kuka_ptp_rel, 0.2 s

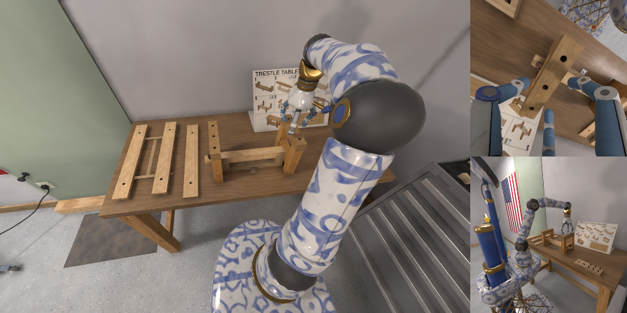R joints 38 17 23 86 -7 79 -104, 485 -150 217, 0 0 -100, 0 100 0, 70, tips 0 -43 147, 37 22 147, -37 22 147. Torso joints 473. Base. Camera 16 140 642, 63 -9 -77, -14 -99 0

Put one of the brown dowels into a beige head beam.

PTP_REL {A1 0.15, A2 -0.29, A3 -1.26, A4 -3.10, A5 0.53, A6 3.19, A7 4.22}
GRIP(50.3)
SET_thumb({thumb_x 0.0, thumb_y 12.3, thumb_z 0.0})
SET_index({index_x -10.9, index_y -6.3, index_z 0.0})
SET_middle({middle_x 9.9, middle_y -6.3, middle_z 0.0})
